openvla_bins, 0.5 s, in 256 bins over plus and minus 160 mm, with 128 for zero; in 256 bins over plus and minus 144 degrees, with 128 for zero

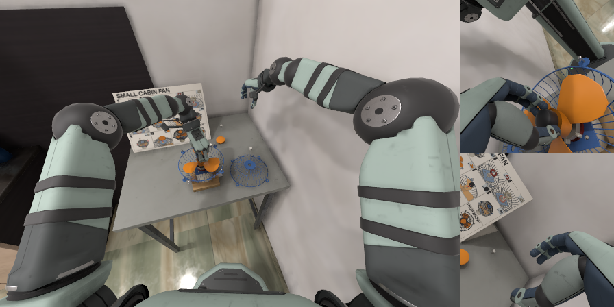R 72 -211 613, -9 50 86, -48 -78 40, 48, tips 13 8 105, 20 69 105, 5 69 105, -9 34 55. L -117 14 605, 0 66 75, -60 -60 53, 23, tips 16 -20 105, 20 -55 105, 5 -56 105, -8 -34 48. Base. Camera 621, 0 -66 -75

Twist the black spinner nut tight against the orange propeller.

128 128 128 128 128 128 154 128 128 128 128 128 128 128 128 128 128 128 128 128 128 128 128 129 129 88 128 130 128 128 125 128 128 126 128 128 128 128 128 128 128
